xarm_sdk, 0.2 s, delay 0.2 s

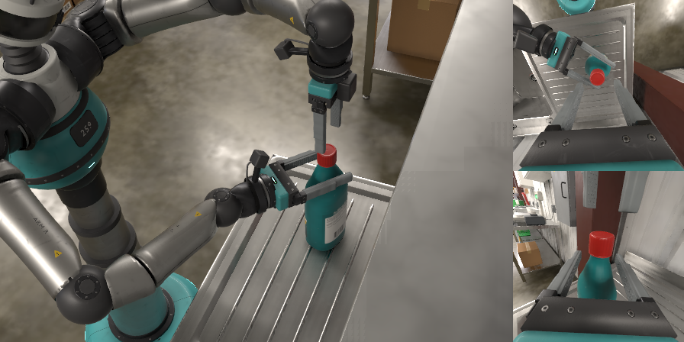R 526 136 1111, 65 76 -7, 76 -65 0, 65. L 516 124 1202, 0 0 -100, 6 100 0, 58. Camera 745 -570 1948, -32 58 -75, 91 40 -8
right.set_servo_cartesian([525.8, 135.8, 1110.7, 177.3, -86.0, 52.3])
right.set_gripper_position(693)
left.set_servo_cartesian([515.7, 124.4, 1202.4, -179.9, 0.0, 176.6])
left.set_gripper_position(621)

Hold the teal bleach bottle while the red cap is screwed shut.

right.set_servo_cartesian([526.0, 135.0, 1143.5, 177.1, -85.9, 52.5])
left.set_servo_cartesian([514.9, 123.7, 1236.3, -180.0, 0.0, 176.6])
